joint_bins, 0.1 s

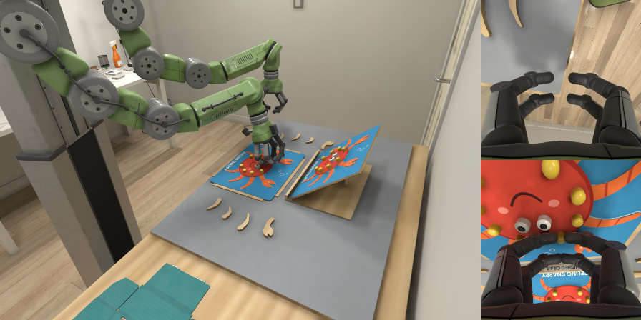R joints -43 29 12 56 126 109 124, 548 119 30, 31 -16 -94, 47 88 0, 7, tips 19 -11 130, 18 12 130, -18 6 130, -18 -6 130. L joints 31 12 45 46 134 130 90, 514 457 75, 1 0 -100, -98 21 -1, 19, tips 18 17 131, 18 -17 131, -18 -17 130, -18 17 130. Torso joints 751. Base. Camera 606 -741 580, -17 83 -53, 98 16 -6

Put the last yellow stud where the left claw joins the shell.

128 128 128 128 128 128 128 14 128 127 128 128 130 129 128 130 129 128 126 129 128 128 128 128 128 128 128 38 128 128 128 128 128 128 128 128 128 128 128 128 128 128 128 128
